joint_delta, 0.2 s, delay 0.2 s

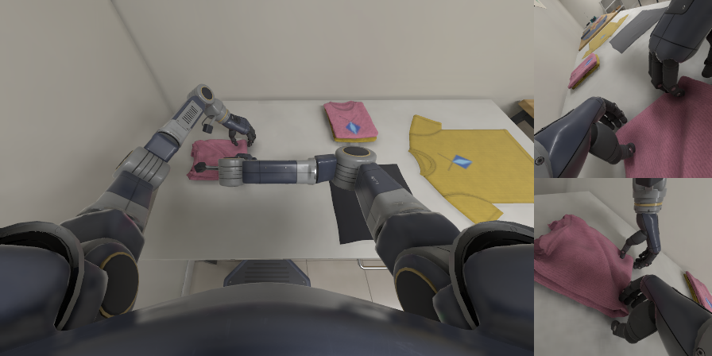R joints -4 60 -90 84 23 -90 95, 450 93 822, 0 1 -100, 100 -9 0, 37, tips 15 21 124, 21 73 125, 4 73 126, -12 74 122, -27 76 109. L joints 16 64 -57 36 86 -79 -82, 604 103 823, 0 0 -100, 0 100 0, 38, tips 15 -20 125, 21 -72 125, 4 -73 126, -13 -74 121, -27 -75 109. Torso joints 563. Base. Head 0 60. Camera 100 1 1407, 50 0 -87, 0 -100 0

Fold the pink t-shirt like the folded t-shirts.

R499498499495500504499501t500500500i501500500m499499500r500500500l500500500 L499497501495500502494499t500499499i500500500m500499500r500501501l500500500 E500499
